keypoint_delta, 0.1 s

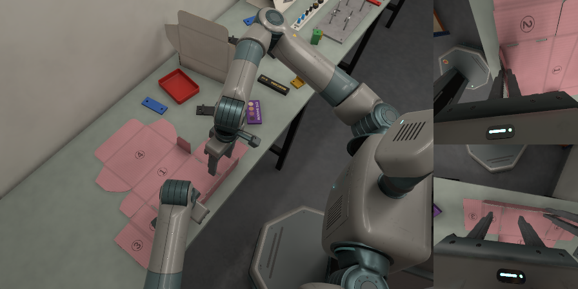R 18 921 482, -8 100 -2, -60 -6 -80, 73. L -66 978 346, 8 98 21, -79 -6 61, 12. Base. Camera 1825, 1 86 51, 100 -1 0

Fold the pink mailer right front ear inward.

R532524475510493516506505508 L500502501510501490491499504 B500500500
